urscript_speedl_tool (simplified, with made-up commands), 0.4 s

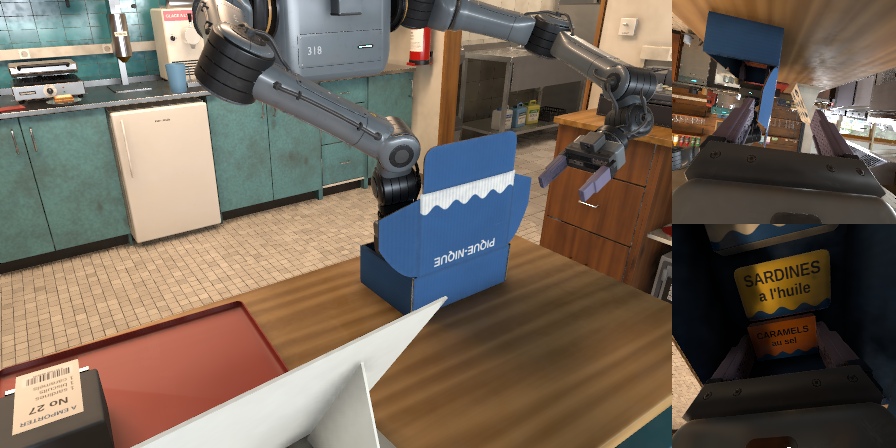R 118 511 855, 10 99 7, 53 0 -85, 84. L 441 347 928, -75 47 -47, 53 -1 -85, 80. Base. Camera 537, -1 41 91, 100 2 0

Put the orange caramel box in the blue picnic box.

right: speedl(in_tool([-0.001, -0.001, 0.006, 0.00, 0.00, 0.00]), a=5)
right: rq_move(0)
left: speedl(in_tool([0.000, 0.000, 0.000, 0.00, 0.00, 0.00]), a=5)
left: rq_move(39)
set_base([0.000, 0.000, 0.000])
